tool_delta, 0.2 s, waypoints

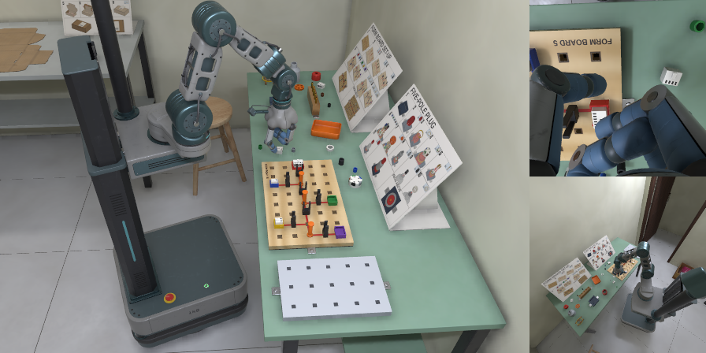R 58 945 1232, 0 100 -1, 69 0 73, 38, tips 0 -29 158, -15 0 129, 0 28 157, 23 0 97. Base. Camera 1042, 0 66 75, 100 -1 0

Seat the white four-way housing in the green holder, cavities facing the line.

R534538511499501454499i498500498m500500500r501500502 B500500500
